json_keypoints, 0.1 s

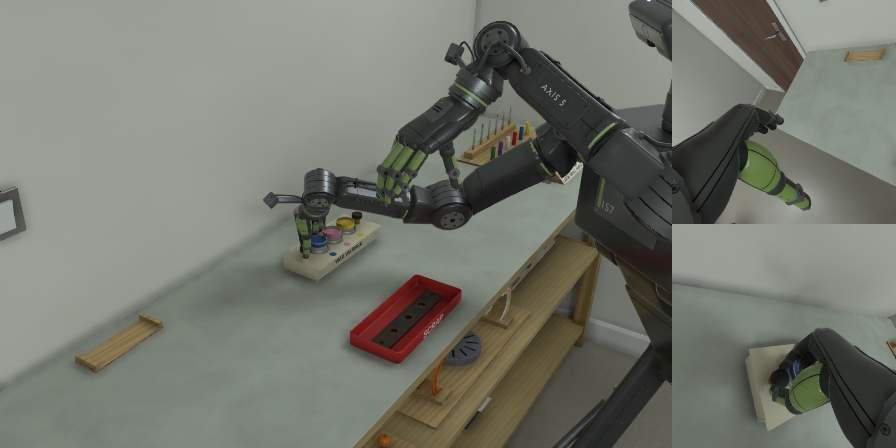R 554 -496 70, 0 0 -100, -10 -99 0, 11, tips 16 29 124, 15 65 125, 6 44 64, -10 41 57, -21 40 52. L 534 44 451, 0 0 -100, -100 0 0, 96, tips 15 12 123, 21 -106 124, 4 -106 125, -13 -107 122, -28 -104 102. Base. Camera 965 909 885, -29 -84 -46, -95 33 0
{"right": {"points": [553.9, -495.7, 189.8, 555.3, -480.8, 69.8, 552.0, -511.4, 69.9], "thumb": [15.5, 28.8, 123.8], "index": [15.3, 65.1, 125.0], "middle": [6.4, 44.1, 64.0], "ring": [-9.7, 40.6, 57.2], "little": [-21.5, 40.4, 52.2]}, "left": {"points": [534.3, 44.1, 570.7, 476.0, 44.2, 450.9, 592.0, 44.3, 450.6], "thumb": [15.1, 12.0, 123.1], "index": [21.1, -105.7, 124.2], "middle": [4.0, -106.2, 125.3], "ring": [-12.5, -106.9, 121.5], "little": [-28.1, -104.4, 102.2]}, "base": [0.0, 0.0, 0.000]}

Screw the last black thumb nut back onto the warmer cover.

{"right": {"points": [554.3, -495.2, 190.0, 556.7, -480.7, 69.8, 550.2, -512.2, 70.1], "thumb": [14.5, 28.1, 123.7], "index": [15.3, 66.8, 124.8], "middle": [6.4, 43.5, 65.2], "ring": [-9.7, 40.6, 58.1], "little": [-21.5, 40.4, 53.2]}, "left": {"points": [534.2, 44.0, 570.7, 476.0, 44.2, 450.8, 592.0, 44.2, 450.6]}, "base": [0.0, 0.1, 0.000]}
